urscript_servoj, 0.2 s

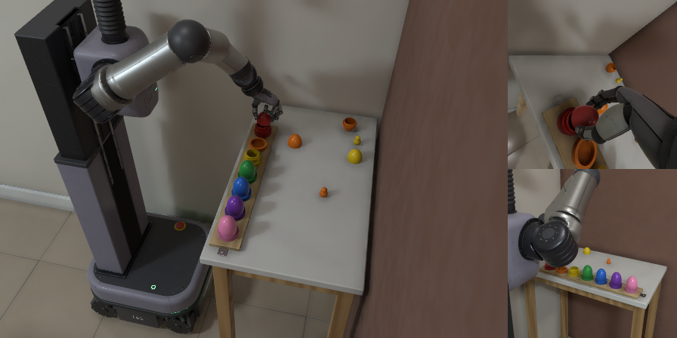R joints 129 -3 50 109 -98 -40 96, 417 130 894, -11 -4 -99, 93 34 -12, 34, tips 12 16 104, 20 62 105, 5 63 105, -8 36 47. Torso joints 739. Base. Camera 646 -999 1796, -16 70 -70, 97 23 0
servoj([2.2478, -0.0489, 0.8801, 1.9042, -1.7117, -0.6968, 1.6691])
rq_move(147)
set_thumb([0.012, 0.016, 0.104])
set_index([0.020, 0.062, 0.105])
set_middle([0.005, 0.063, 0.105])
set_ring([-0.008, 0.036, 0.047])
set_torso([0.739])
set_base([0.000, 0.000, 0.0000])

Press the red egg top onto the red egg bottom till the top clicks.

servoj([2.2355, -0.0625, 0.8685, 1.9095, -1.7453, -0.6904, 1.7073])
rq_move(197)
set_thumb([0.014, 0.045, 0.095])
set_index([0.018, 0.049, 0.102])
set_middle([0.005, 0.049, 0.101])
set_ring([-0.008, 0.037, 0.047])
